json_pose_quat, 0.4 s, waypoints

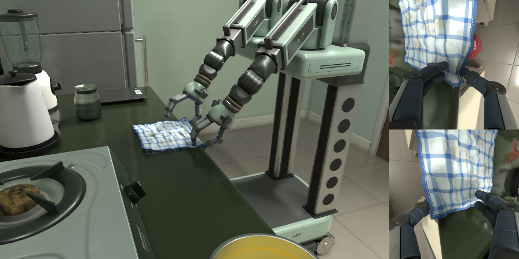R 541 161 20, 60 17 -78, 79 0 61, 76, tips 0 -47 145, 12 46 146, -12 46 147. L 524 327 3, 56 -19 -81, -82 0 -57, 24, tips 0 20 145, 12 -18 146, -12 -24 146. Camera 861 1181 462, -32 -86 -41, -94 35 0
{"right": {"position": [0.541, 0.161, 0.020], "rotation": [0.170, 0.647, 0.687, 0.284], "gripper": 0.076, "thumb": [0.000, -0.047, 0.145], "index": [0.012, 0.046, 0.146], "middle": [-0.012, 0.046, 0.147]}, "left": {"position": [0.524, 0.327, 0.003], "rotation": [0.146, -0.652, 0.692, -0.275], "gripper": 0.024, "thumb": [0.000, 0.020, 0.145], "index": [0.012, -0.018, 0.146], "middle": [-0.012, -0.024, 0.146]}}

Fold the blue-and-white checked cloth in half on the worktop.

{"right": {"position": [0.543, 0.162, 0.032], "rotation": [0.145, 0.663, 0.693, 0.244], "middle": [-0.012, 0.047, 0.147]}, "left": {"position": [0.525, 0.327, 0.001], "rotation": [0.144, -0.652, 0.692, -0.274], "middle": [-0.012, -0.022, 0.147]}}
